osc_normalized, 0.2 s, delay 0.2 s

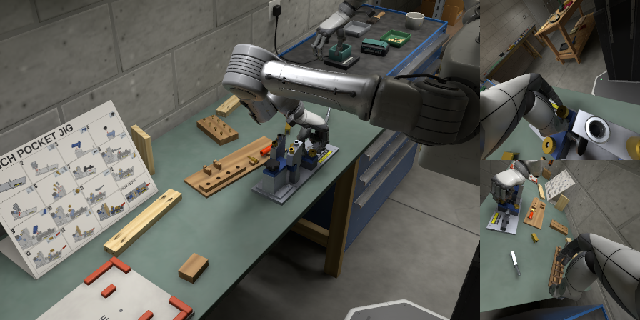R 609 -457 1057, 0 0 -100, 57 82 0, 51, tips 13 17 134, 25 85 136, 7 85 135, -11 44 71. L 462 -63 922, 0 1 -100, 67 74 1, 17, tips 15 -27 134, 17 -74 135, 7 -47 78, -11 -44 70. Base. Camera -52 1103 1806, 45 -67 -59, -83 -55 0

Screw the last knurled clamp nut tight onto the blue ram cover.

[-0.001, 0.002, 0.001, 0.000, 0.000, 0.000, 0.01, 0.000, 0.000, 0.000, 0.000, 0.000, 0.000, 0.000, 0.000, 0.000, 0.000, 0.000, 0.000, -0.006, -0.006, 0.000, 0.008, 0.009, 0.668, 0.68, 0.000, 0.000, 0.000, 0.000, 0.000, 0.000, 0.000, 0.000, 0.000, 0.000, 0.000, 0.000, 0.000, 0.000, 0.000]
